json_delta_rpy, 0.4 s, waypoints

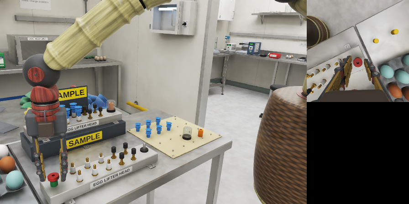R 438 661 927, -1 -1 -100, 33 95 -1, 39. Base. Camera -159 793 1319, 75 -59 -31, -60 -80 5

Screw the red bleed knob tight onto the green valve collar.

{"arm": {"position": {"x": 0.2, "y": -0.3, "z": -0.5}, "grip": 0.00}, "base": {"forward": 0.0, "left": 0.1, "turn_left": 0.0}}
